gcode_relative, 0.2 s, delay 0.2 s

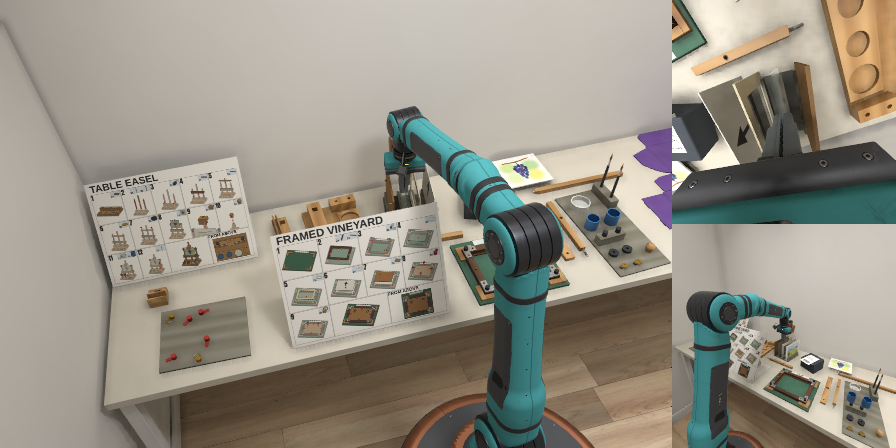R 721 81 909, 1 0 -100, 15 99 0, 2. Base. Camera -475 451 2008, 70 -10 -70, -20 -98 -6

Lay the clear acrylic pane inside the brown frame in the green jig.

G91 G1 X0.2 Y0.2 Z17.9 A0.0 B0.0 C0.0 S0.0
